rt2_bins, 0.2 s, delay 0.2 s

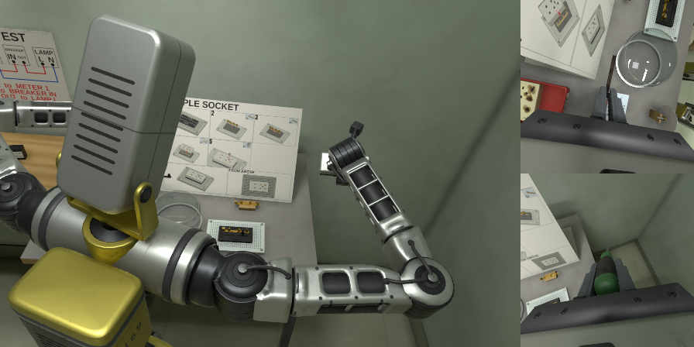R 509 -318 256, 64 -1 -77, 16 -98 14, 29. L 424 225 117, 14 -40 -91, -94 -33 0, 6. Base. Camera -283 -329 925, 71 21 -68, 35 -93 8

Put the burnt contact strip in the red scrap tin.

0 128 128 128 128 128 128 255 147 159 128 128 128 128 255 128 128 128
